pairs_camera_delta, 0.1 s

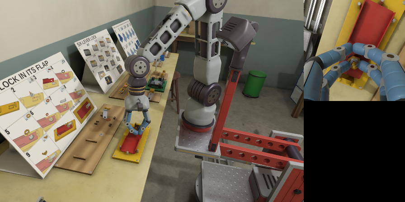R -60 114 798, -3 95 31, -97 5 -24, 0, tips 18 -8 145, 18 5 143, -18 13 147, -18 -15 147. Base. Camera 539, 8 -87 -49

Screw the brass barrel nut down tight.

position x=-6 y=+0 z=-1 rotation rx=-1.7 ry=+18.4 rz=+10.5 grip=+1 thumb thumb_x=+0 thumb_y=-3 thumb_z=+1 index index_x=+0 index_y=+3 index_z=+2 middle middle_x=+0 middle_y=-4 middle_z=-2 ring ring_x=+0 ring_y=+5 ring_z=-2 | base forward=+0 left=+0 turn_left=+0.0
